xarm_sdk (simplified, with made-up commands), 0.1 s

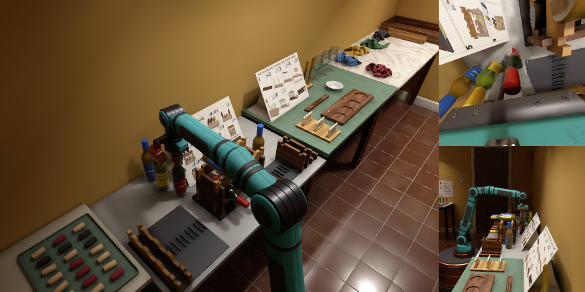R 772 -56 202, 0 0 -100, -100 -8 0, 29. Base. Camera -64 462 1085, 57 -52 -64, -66 -75 1
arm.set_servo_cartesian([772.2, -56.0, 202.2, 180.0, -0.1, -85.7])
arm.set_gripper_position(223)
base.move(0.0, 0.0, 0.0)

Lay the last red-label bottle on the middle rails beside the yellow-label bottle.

arm.set_servo_cartesian([773.0, -56.3, 229.3, 179.8, -0.1, -85.7])
arm.set_gripper_position(0)
